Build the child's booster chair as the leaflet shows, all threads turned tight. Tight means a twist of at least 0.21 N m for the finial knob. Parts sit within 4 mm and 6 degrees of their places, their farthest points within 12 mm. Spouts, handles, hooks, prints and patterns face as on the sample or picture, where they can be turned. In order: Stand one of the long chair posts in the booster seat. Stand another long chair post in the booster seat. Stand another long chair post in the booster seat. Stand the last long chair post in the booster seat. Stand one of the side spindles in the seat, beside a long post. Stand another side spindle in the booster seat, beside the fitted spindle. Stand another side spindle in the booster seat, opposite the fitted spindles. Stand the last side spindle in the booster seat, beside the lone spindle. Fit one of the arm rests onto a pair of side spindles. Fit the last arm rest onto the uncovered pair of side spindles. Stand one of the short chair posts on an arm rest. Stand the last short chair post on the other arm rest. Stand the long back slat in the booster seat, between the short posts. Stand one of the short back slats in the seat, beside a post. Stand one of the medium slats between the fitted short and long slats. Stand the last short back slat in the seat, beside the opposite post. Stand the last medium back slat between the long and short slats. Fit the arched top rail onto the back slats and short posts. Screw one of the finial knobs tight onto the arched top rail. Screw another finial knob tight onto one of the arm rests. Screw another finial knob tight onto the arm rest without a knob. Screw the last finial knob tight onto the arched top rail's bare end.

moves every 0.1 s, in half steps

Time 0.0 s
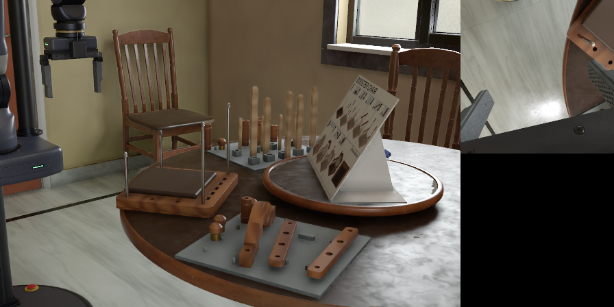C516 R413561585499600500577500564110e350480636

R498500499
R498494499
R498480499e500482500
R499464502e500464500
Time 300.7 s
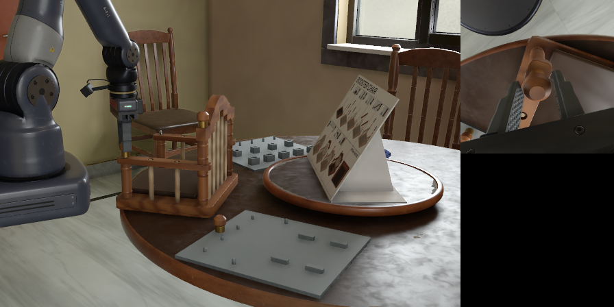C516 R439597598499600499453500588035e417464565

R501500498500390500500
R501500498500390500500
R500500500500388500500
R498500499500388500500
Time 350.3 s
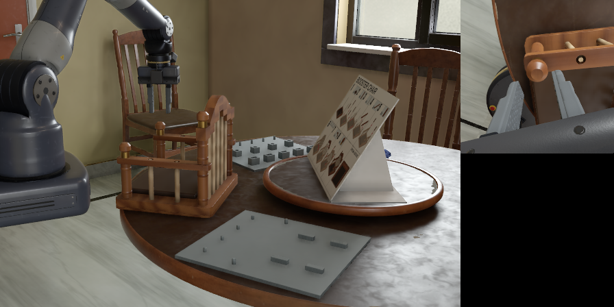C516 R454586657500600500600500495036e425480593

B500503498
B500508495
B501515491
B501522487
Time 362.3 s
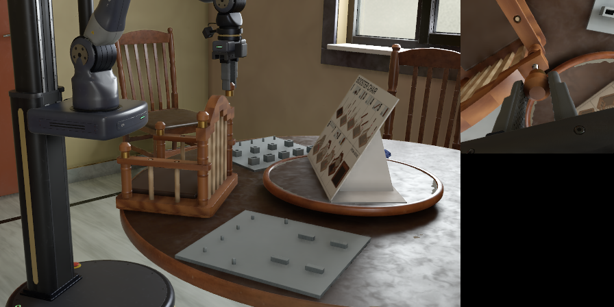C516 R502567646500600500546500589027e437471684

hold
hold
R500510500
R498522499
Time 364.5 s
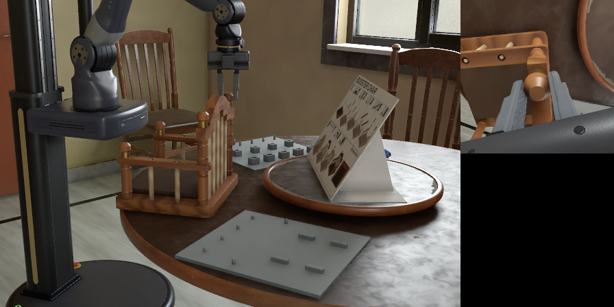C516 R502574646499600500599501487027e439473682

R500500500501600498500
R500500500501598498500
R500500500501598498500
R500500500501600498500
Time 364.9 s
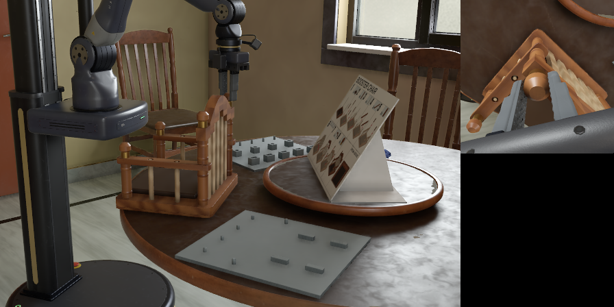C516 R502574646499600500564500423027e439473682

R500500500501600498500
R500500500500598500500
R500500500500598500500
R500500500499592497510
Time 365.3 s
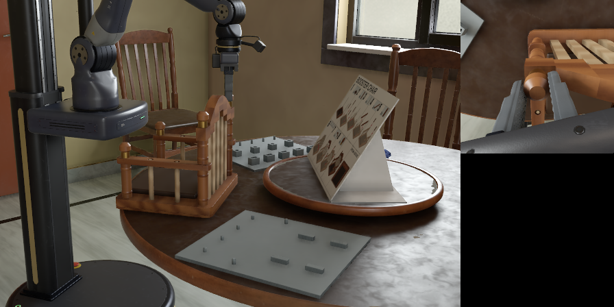C516 R502574646499600500495500400027e439473682

R500500500499558497508
R497500501500522500500
hold
hold
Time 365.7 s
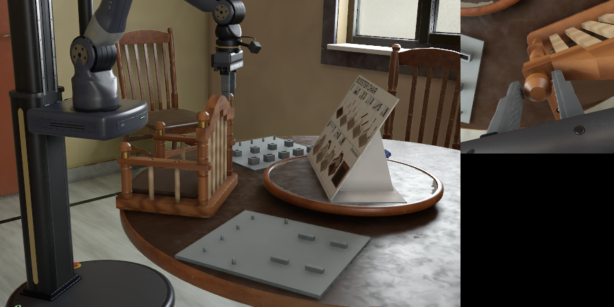C516 R502574646500600500469500405035e439473682

hold
R497498501500452500500
R497498501500406500500
R497498501500392500500
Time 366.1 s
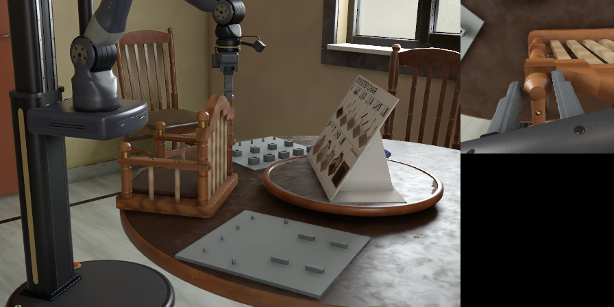C516 R502574646500600500513500401035e439473682

R497500501500390500500
R497500501500388500500
R498498499500388500500
R498498499500390500500
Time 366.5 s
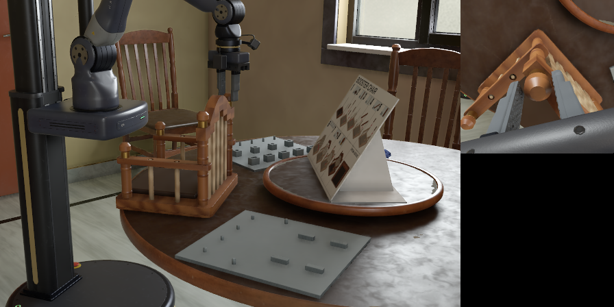C516 R502574646500600500582500443035e439473682

R497500501500390500500
R497500501500388500500
R498498499500390500500
R498498499500388500500
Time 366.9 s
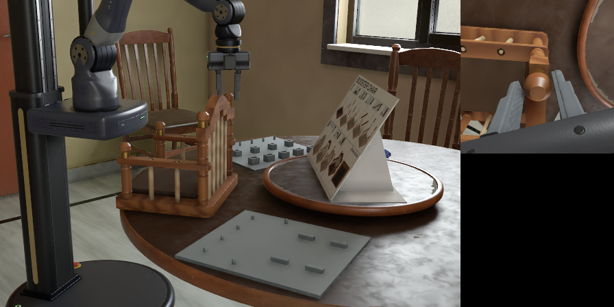C516 R502574646500600500597500522035e439473682

R499498502500388500500
R499500502500388500500
R498500499498390499500
R498498499498390499500
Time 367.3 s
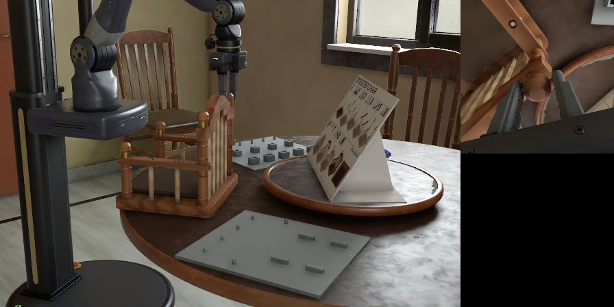C516 R502574646500600500548500588035e439473682

R497498501500390500500
R499498502500390500500
R498500499500388500500
R498498499499388502500
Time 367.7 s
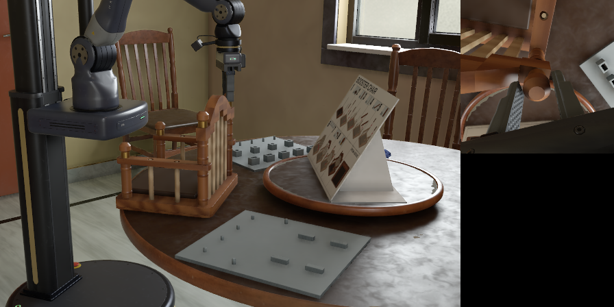C516 R502574646500600500467500595035e439473682

R498500499499388502500
R499500502500390500500
R497498501500390500500
R497498501500390500500
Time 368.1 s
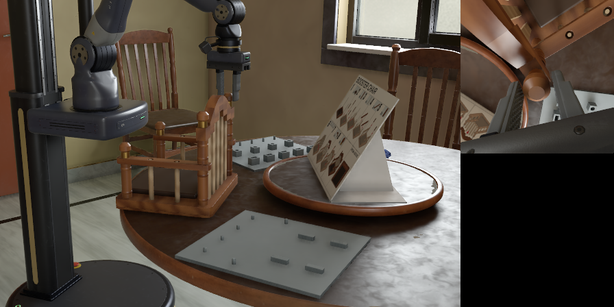C516 R502574646499600500408499540035e439473682

R498498499500388500500
R498500499500388500500
R498500499500388500500
R499498502500388500500
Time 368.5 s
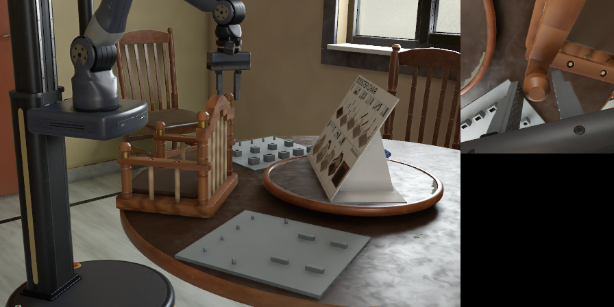C516 R502574646499600500409499458035e439473682

R499498502501398498500
R497498501501436498500
R498500499498478499500
hold
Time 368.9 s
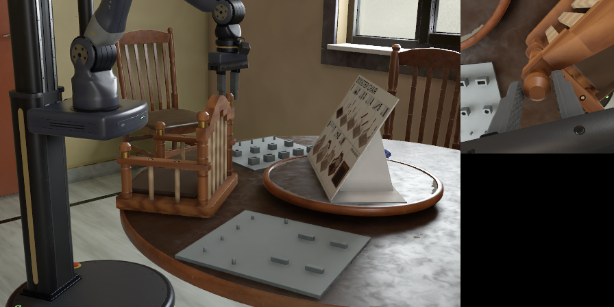C516 R502574646500600500432500426035e439473682

R497498501500500500465
hold
hold
hold
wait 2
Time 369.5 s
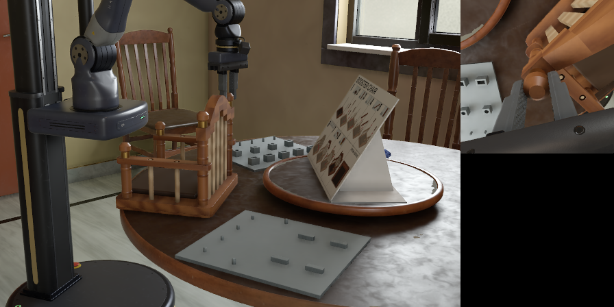C516 R502574646500600500432500426027e439473682

R498500499500546500500
R498500499500594500500
R498500499500610500500
R498500499501610498500
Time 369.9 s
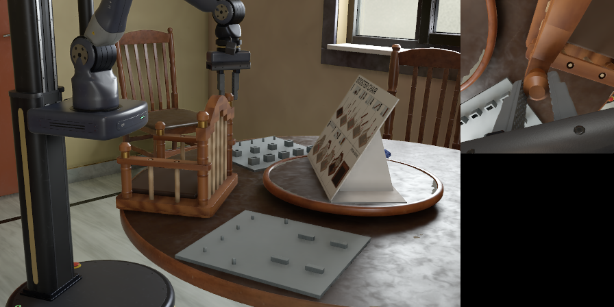C516 R502574646499600500404499473027e439473682

R498500499501610498500
R498500499501612498500
R498500499501610498500
R497500501501610498500
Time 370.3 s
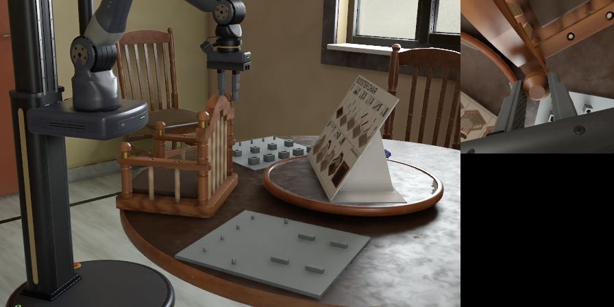C516 R502574646499600500415499553027e439473682

R497500501500612500500
R496500500500612500500
R496500500500610500500
R496500500500612500500
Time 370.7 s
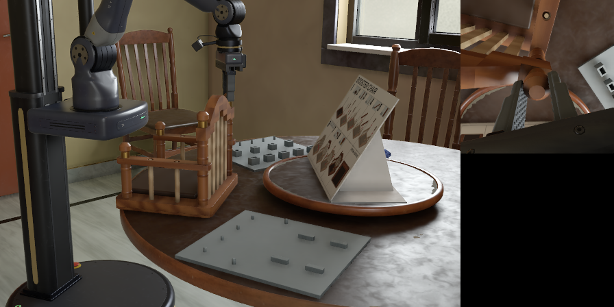C516 R502574646499600500482500598027e439473682

R496500500500610500500
R497500501500612500500
R496500502500612500500
R496500502500610500500
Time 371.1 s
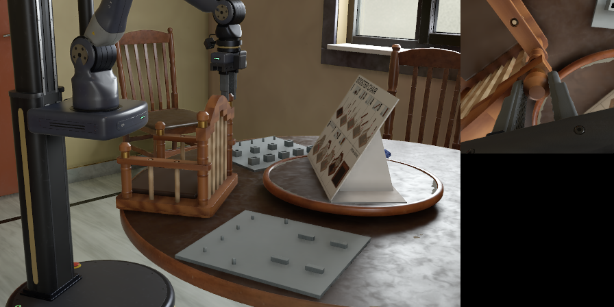C516 R502574646499600500562500579027e439473682

R496500502500610500500
R496500502500610500500
R496500502500610500500
R496500502500610500500
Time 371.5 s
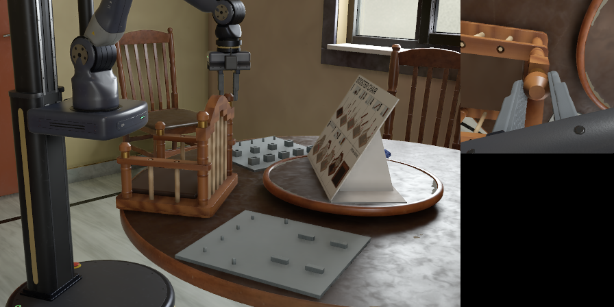C516 R502574645499600500600501508027e439473682

R496500502500612500500
R498500503500610500500
R499500502500612500500
R499500502500612500500
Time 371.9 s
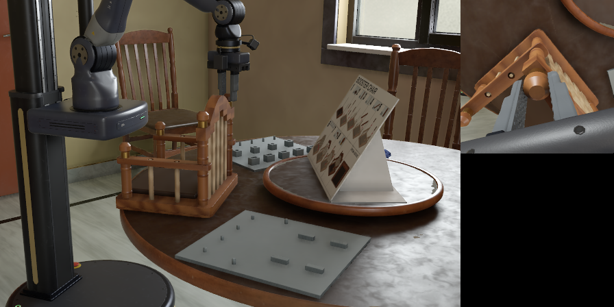C516 R502574646499600500572501431027e439473682

R499500502500610500500
R499500502500610500500
R499500502500612500500
R499500502500604500510
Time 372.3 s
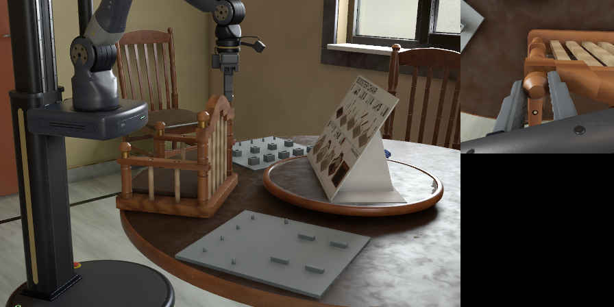C516 R502574646499600500497500400027e439473682

R499500502500564500508
hold
R498498499
hold
hold
